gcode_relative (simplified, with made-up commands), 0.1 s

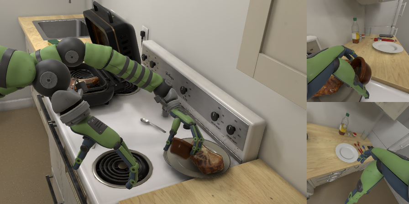R 690 2 326, 0 0 -100, 100 0 0, 118, tips 15 -28 141, 23 110 144, 6 110 144. L 786 458 111, 11 -54 -84, -97 11 -20, 91, tips 15 16 145, 26 -90 146, 1 -91 146. Camera 956 -547 853, -24 84 -48, 95 31 7

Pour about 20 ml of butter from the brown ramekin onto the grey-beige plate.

T2 G91 G1 X-0.1 Y0.8 Z0.0 A-1.5 B0.3 C0.0 S76.1
